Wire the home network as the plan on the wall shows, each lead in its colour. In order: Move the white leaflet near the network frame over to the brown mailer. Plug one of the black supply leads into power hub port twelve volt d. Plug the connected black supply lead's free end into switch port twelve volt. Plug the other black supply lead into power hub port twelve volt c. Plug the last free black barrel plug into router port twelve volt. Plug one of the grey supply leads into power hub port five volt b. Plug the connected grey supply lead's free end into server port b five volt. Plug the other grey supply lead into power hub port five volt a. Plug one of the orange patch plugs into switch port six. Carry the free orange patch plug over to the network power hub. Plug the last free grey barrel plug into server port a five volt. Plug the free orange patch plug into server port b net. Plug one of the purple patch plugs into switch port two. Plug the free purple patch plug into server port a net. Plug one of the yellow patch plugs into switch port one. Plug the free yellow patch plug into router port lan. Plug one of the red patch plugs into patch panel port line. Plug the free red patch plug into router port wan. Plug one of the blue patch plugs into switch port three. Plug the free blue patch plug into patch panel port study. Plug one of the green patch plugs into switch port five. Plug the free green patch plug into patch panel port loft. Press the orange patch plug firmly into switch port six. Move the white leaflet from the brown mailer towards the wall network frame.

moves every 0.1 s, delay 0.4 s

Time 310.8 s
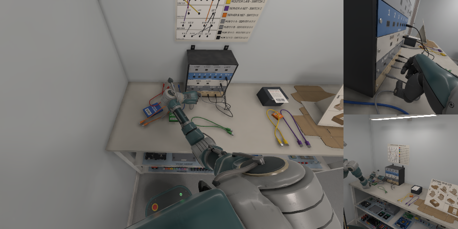C555 R533646386531582549594465499009t518530607i518564608m507544574r490540566l479539559e534625290

R505509510
R504508506501500500500e503496507
R502504503
R500501500
hold
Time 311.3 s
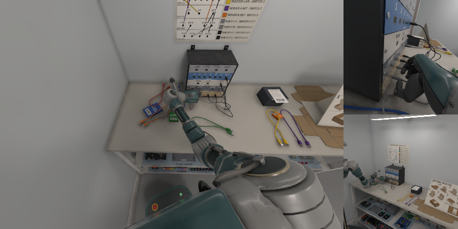C555 R536649392530579553594466498009t518530607i518564608m507544574r490540566l479539559e535624292

Rt500502500i500497500
Rt500504500i501495500
Rt500504500
Rt500503500i501495500
Ri500495500
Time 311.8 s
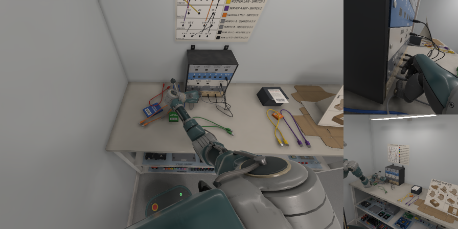C555 R537651394530579554594466498009t518530607i518564608m507544574r490540566l479539559e535623294

Rt500502499i500495500
Rt500498500i500499500
R500499499t501508495i502492495m500500499r500500498l500500499
Rt502517489i504484488m500500497r500500497l500500497
Rt503523484i505479483r500500497
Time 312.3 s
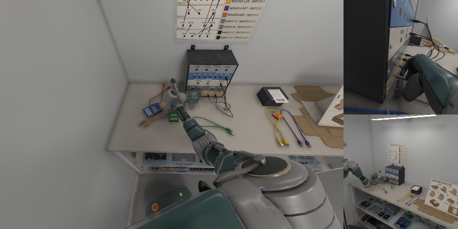C555 R537651394530579553594466498001t518534607i519557608m507544574r490540566l479539559e535623294

Rt503524485i505478483m500500497r500500497l501500497
R499498499t503520487i505480486m500500497r500500497
R499498500500500501500t502516490i503484489m500500497r500500497l501501498
R499498502502504507500t502511493i503488492m500500497r500500497l500501498
R498497503503507513500t502512493i503487492m500500497l500500498
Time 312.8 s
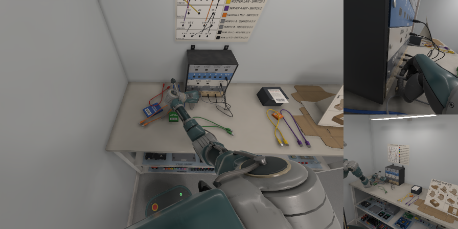C555 R537651394530579553594466498000t518536605i519555607m507544571r490540564l479539557e535623294

R498497504503508517500t502514491i503485490m500500497r500501497l500500498
R498497505502507516500t503517490i504483488m500500497l500501498
R499497506501505505500t504519488i504481486
R499498507501503491500t505521486i505479483m500501498r500501499l500501499
R499497507501502483500t506523484i506477481
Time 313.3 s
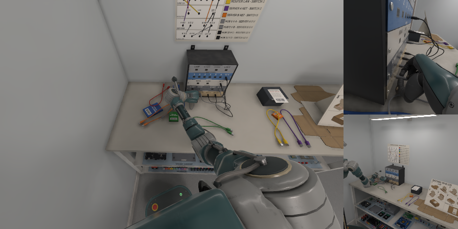C555 R537651395526581553596474492000t517536606i519555608m507544567r490540559l479540553e534623295

R499497508501500482500i506476481r499501499
R499497508500500482500r499501499
R499497509500500482500t506523485
R499496507500500482500
R499496507501499485500
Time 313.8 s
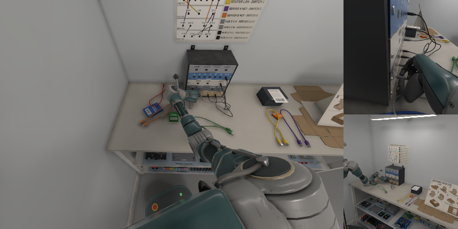C555 R537651396529580553596475484000t515537605i519555608m507545563r490541557l478541551e530620299

R499496507501499496500
R500496507501500507500
R500496507501500509500
hold
hold
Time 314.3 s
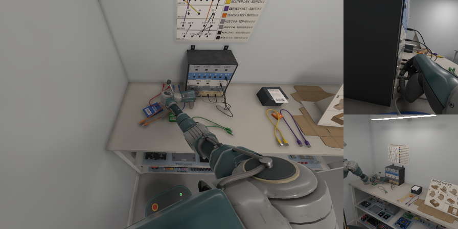C555 R537651398552568552584448484000t514538605i518556609m507545563r490542556l478542551e526616303

R501497504498494505500
R502497502497490510500
R502497499497490510500
R501498497498493507500t508523484r500501500
Rt506517489i504482486m500499503r500500501l500500501
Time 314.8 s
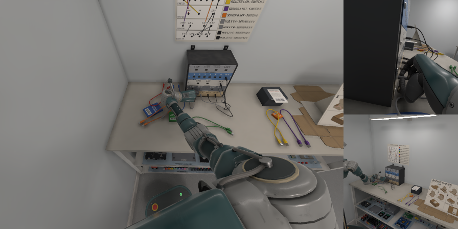C555 R537651398547571552588455484000t513538605i518556609m507545563r490542556l478542551e527617303

R499498498499498501500t504504499i501496495m500499506r500499506l500499503
Rt503495501i499507498m500498508l501498507
Rt503492502i499509499r500499507
R500499499t502492502i499509500m499500502r500499505
Rt500496500i499503501m499500502l500500502
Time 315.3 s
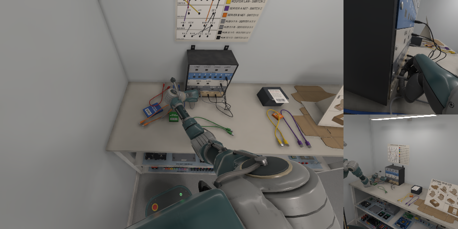C555 R537651397530579554594466497000t515537605i519555609m507545563r490542557l478542551e534622295

Rt500500499m500501503
R499499498i500499500m500500502
R498495494m500501502
R497491490
R496490488
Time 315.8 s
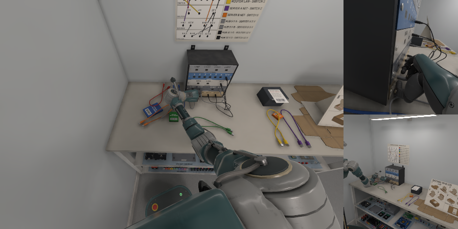C555 R537651397530579554594466498010t518529607i518565607m506543571r490540566l479540559e534622295

R496490487
R496492485
R497493484
R498496489
R499497495
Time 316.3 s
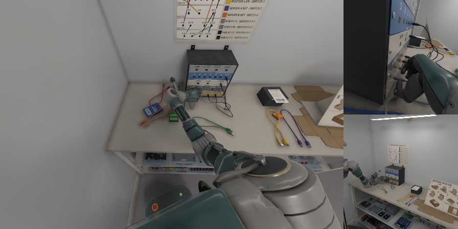C555 R536648394530579554594466498009t518530606i518564608m506544574r490540566l479540559e535624293

hold
hold
R501487492e506500499
R503474484e511502495
R505462476e513503493
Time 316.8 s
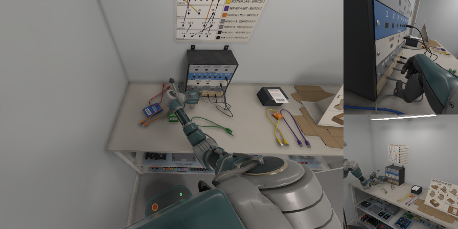C555 R535646388530579554594466498009t518530606i518564608m506544574r490540566l479540559e536626290

R506456473e510504492
R506453471e500505490
R506453471e497504492
R506453470500501500500e501501497
R506452471e497500500
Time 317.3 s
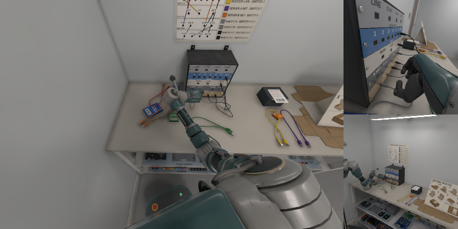C555 R536635382529579554594466499009t518530606i518564608m506544574r490540566l479540559e540627287

R506453471e491500501
R505455472e490499504
R504461476e490498506
R504470482e488498504
R502484489e490499501
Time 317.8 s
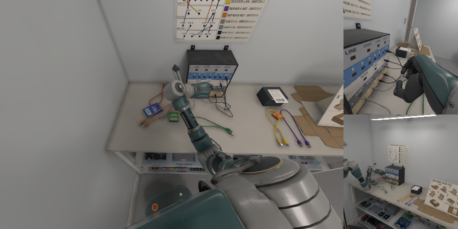C555 R540611367529579554594466498009t518530606i518564608m506544574r490540566l479540559e540628284

hold
hold
hold
hold
hold
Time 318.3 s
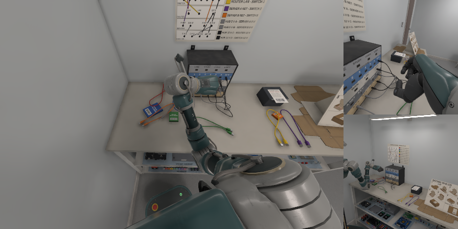C555 R542596358529579554594466498009t518530606i518564608m506544574r490540566l479540559e534628286

Rt500497504i499504506
Rt500486514i497516515
Rt500474518i497531516
Rt499466512i499534508
Rt498473502
Rt497485497i501509498
hold
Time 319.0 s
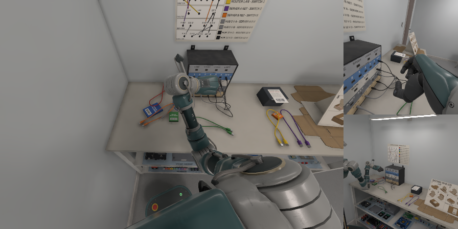C555 R542596358530579554594466498018t518525613i516571616m506544574r490540566l479540559e534628286

Rt499498499
hold
R497502503501497500500t500511502i500488502
R492508510502493499500t500517502i500482502
R486516518502488499500t500516501i500484501
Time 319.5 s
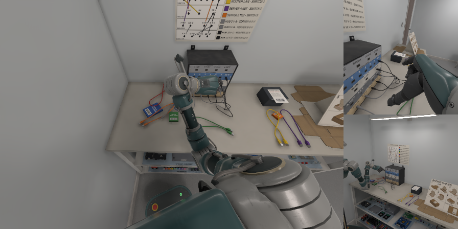C555 R542596358530579554594466498071t515489623i515605624m506544574r490540566l479540559e534628286

R479523525503484499500t500512500i500488500
R473525525504482499500t500511500i500488500
R468523520504481500500t500514500i500488500e510505487
R469518512502480502500t500512500i500488500e515503491
R475512505500480504500t500509500i500488500e523501496
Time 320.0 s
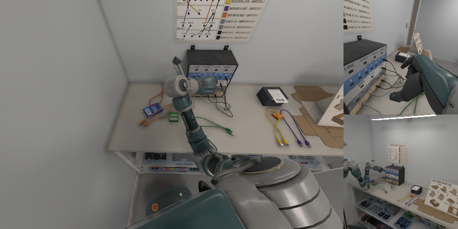C555 R539599363526578557594465506048t515503625i515589625m506544574r490540566l479540559e535629283

R477507500498481505500t500509500i500495500e523499498
R473507497497481505500t500508500i500495500e515500497
R468508496496481504500t501509498i501488497m500500499r500500499e506501495
R466509496496481504500t500501500i500498500m500499500r501500500e502502495
R465509496496481504500t501508498i501494498r500500499e502500497
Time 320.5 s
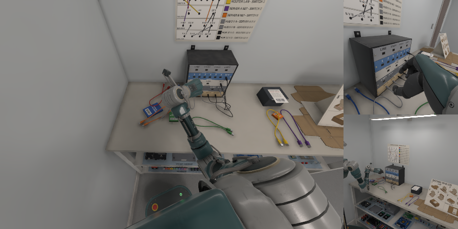C555 R524610372504576565588466534021t515521625i515570626m506544574r490540566l479540559e541631278

R465510496496482504500t502519494i503484494m500500497r500500497l500500498e502500499
R466509497495482503500t499498501i499503501m500501500r500500501l500499500
R467509497495481502500
R469508497495481502500m500500502r500500502
R473508496495481502500
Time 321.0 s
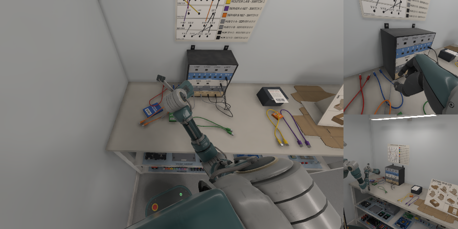C555 R507614371477579557573476563007t516531624i516562624m506543574r490540566l479540559e545631276

R477507496495482502500
R479507494495481502500
R480507493496481502500e514495507
R481508491497481502500
R482508490498481502500
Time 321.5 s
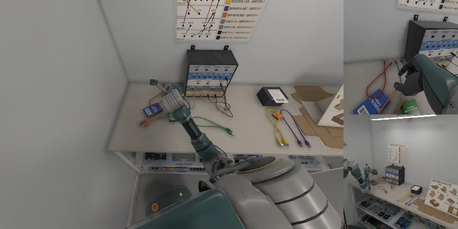C555 R491619369458582539549485586010t515529625i515564625m506544575r490540566l478539559e546631278

R482509488498481503500
R483509487498481503500
R484510485498481502500
R486509485498480502500
R487509485498480502500
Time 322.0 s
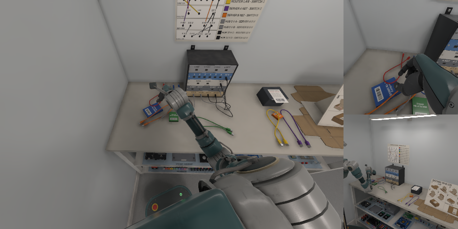C555 R480624365446583517519492598010t515529625i515564625m506544575r490540566l478539559e552629281

R489508486498481502500
R489508486498481502500
R489507488498481502500
R491507489497481502500
R491507490497482502500
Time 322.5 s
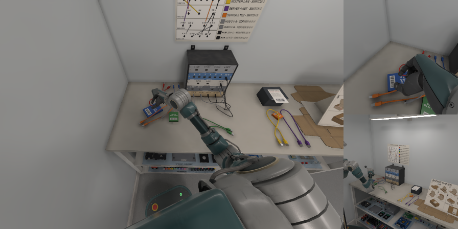C555 R472629357441580494485496599010t515529625i515564625m506544575r490540566l478539559e559626283

R492508491498484502500
R493514491498488501500
R494522492
R496524494500498500500
R498521496
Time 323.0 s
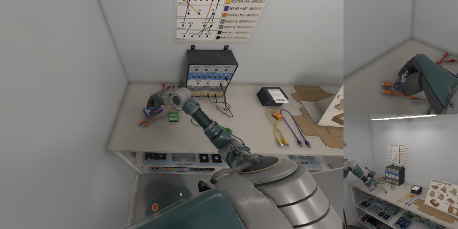C555 R467633351444578471453499588010t515529625i515564625m506544575r490540566l478539559e563622288

R500514499
hold
hold
hold
R496504494t501499500i500502500
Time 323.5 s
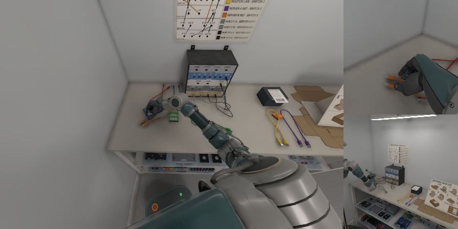C555 R465642348447577464444500583010t515529625i515564625m506544575r490540566l478539559e562623287

R493509489499501501500t501498500i500503500
R490514486
R491514487500501501500t500498500
R493513491
R497511495
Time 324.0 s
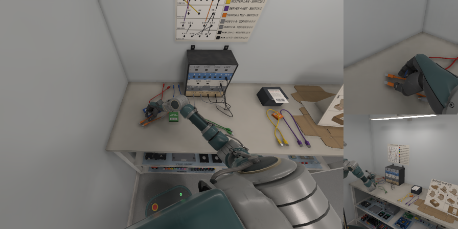C555 R464645346447577464444500583011t515529625i515565625m506544575r490540566l478539559e561623286

R499509498
R499509498
R499507499
R499506499
hold
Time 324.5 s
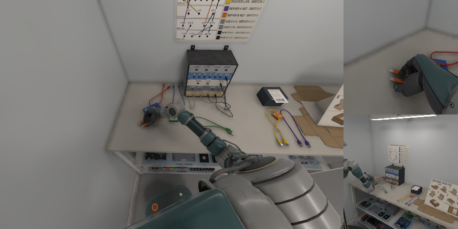C555 R461652343445576464445499583013t515526625i516565625m506544574r490540566l478539559e560626282

Rt497500499
Ri499502500
Rt496501499
hold
R500503498t498506499i500497500m500500499r500500499
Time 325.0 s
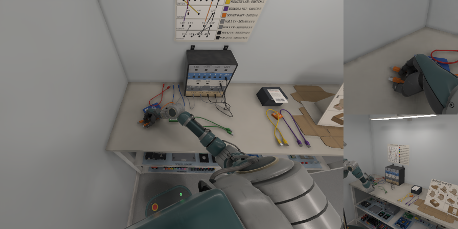C555 R461653343445575464445499583014t517526625i516566625m506544574r490540566l478539559e559626282

R500501498t499513497i501489497m500500497r500500497l501501498
Rt500521494i503481494
R500500498t501521493i503480492m500500497r500500497l501501497
R500495498500500500500t500513496i502488496m500500497r500500497
R500490498t499505499i500495499m500500497r500500497l500500498
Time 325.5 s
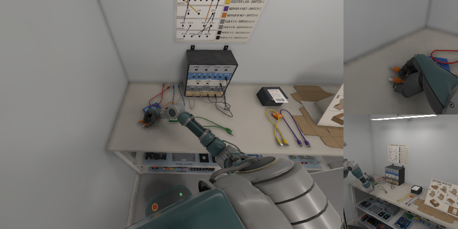C555 R461653343445575465445499583011t517528624i516565625m506544574r490540566l478539559e559626282

R500485499t499503499i500496499m500500497r500500497l500500498
R500483498t500505499i501494499m500500497r500500497l500500498
R500484498m500500497l500501498
R500487497t500506499m500500497r500501498l500501498
R500491498t500507498i501493497m500500497l500501498
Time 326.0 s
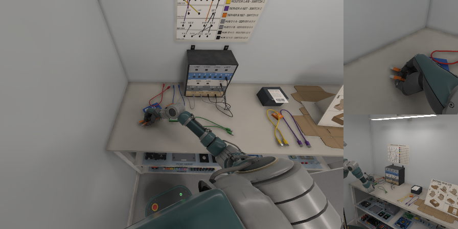C555 R461651342445576464445500583000t516536622i516558624m506544569r490540561l479540555e560626282

Ri501492497m500501498r500501498
Rm500501498r499501499l500501499
Rr499501499
Rr499502499
R500497498499501499500t500509497i501491497
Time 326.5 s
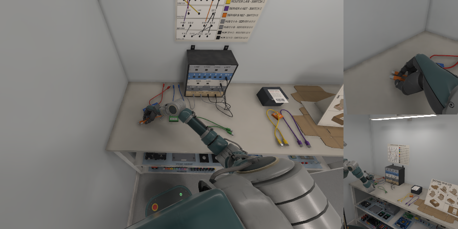C555 R461645342445576464445500583000t516536623i517557624m507544564r491541557l478541552e561625283

R503486494494505497500t500511497i501489497
R506474490489508495500i502489496
R508466486486510494500t501511497i502488496
R509463484485511494500t502513495i503486494
R510461482484511495500t502517494i503483493
R511461482484511495500t502520492i503480491
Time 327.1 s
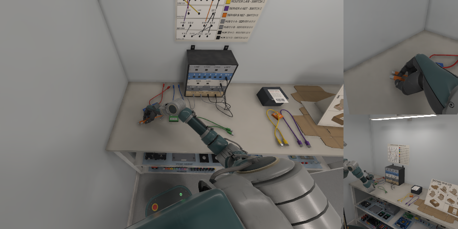C555 R462643341446575463447503585000t516537623i516557624m507545562r490543556l478542551e561625283

R513462483483510496500t503522490i503477489
R515463483483510497500t503525488i502474486
R518464484483510498500t505527487i503471484
R522464484483511498500e507490512
R529461483484511499500e525480514
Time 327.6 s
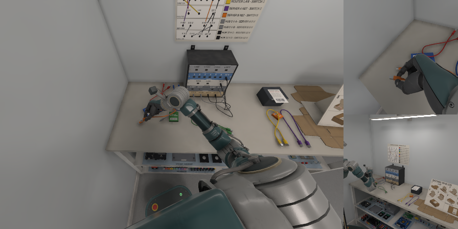C555 R467625333444569454466531589000t516538623i519557625m507545562r490543556l478542551e561623288

R536459481485511500500e546468514
R542461481485510501500e557461507
R546464482485510502500e555465495
R550469483486510502500e557466480
R551475482486510503500e551475467
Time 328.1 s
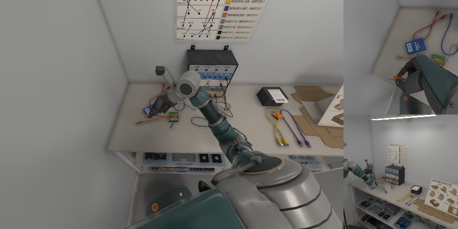C555 R478606325437557448484557581000t515538623i516557624m507545562r490543556l478542551e565617294

R552484483487511504500e538491456
R550493485488513504500e528502448
R546499487489515503500e520506446
R542504488490516503500t507527487i506472485e515506444
R541509488491517503500e511506440
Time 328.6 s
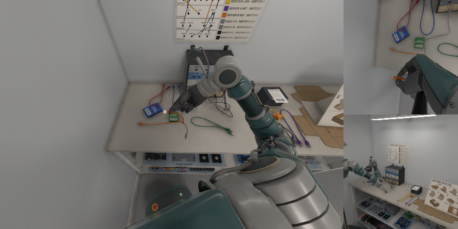C555 R501589317426543449497575566000t515538623i516557624m507545562r490543556l478542551e592601288

R542513488491518503500e509502436
R544515488491518503500e506498434
R545516489491517503500e499499438
R542517492492517504500e496496444
R538517496492518504500e494497453
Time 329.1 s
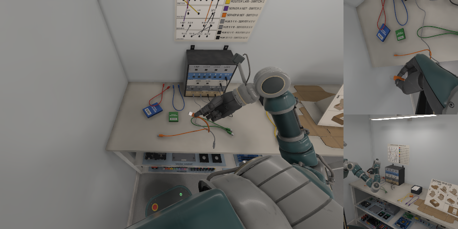C555 R524588311411529465508586551000t516538623i516557624m507545562r490543556l478542551e602603261

R534517501492518504500t503523489i505475488
R532518507492518505500t501516494i503482493r500501499l500500499
R532521517494518505500t501510497i502488496
R531524527495518504500i502487495
R525526538496517504500
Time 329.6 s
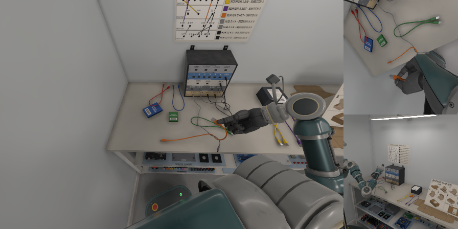C555 R545596308402520491516593533000t518538623i516557624m507545562r490543556l478542551e601602232

R517525546496517504500t502514494i503484493l501500501
R511524550496517505500t502518493i504481492
R508522551496518505500t502521491i504478490
R506522549496517505500t502523489i502475487
R504521547496516506500t503526488i501472485
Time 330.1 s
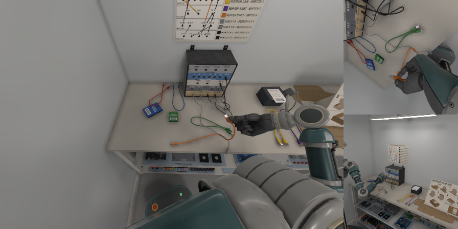C555 R561607320403511520515597518000t517537623i516557625m507545562r490544555l478542550e597605227

R502521544495513506500t505527487i504471484
R501520542494510506500i505471484
R501519540494508505500
R500519538494508506500
R499519536494509506500
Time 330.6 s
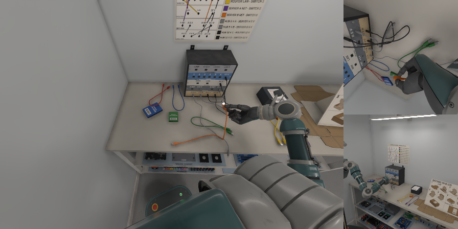C555 R567619346412505546509599507000t516538623i517557625m507545562r490544555l478542551e597609240

R499519535494510506500
R498516533495508505500t501529486i506470485
R496513530496505504500
R493509527497503502500
R492506524498501501500t501522491i505476489
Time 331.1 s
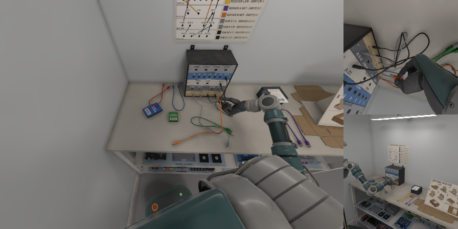C555 R568629366419501559498600496000t518538623i516557624m507545562r490544555l478542551e595612256

R493504519499500501500t500514495i503483493m500501499l500500499
R495502514t500513496i503485495
R497501507
Rt500516494i503483493m500499501l500500501
Rt501520493i503479491
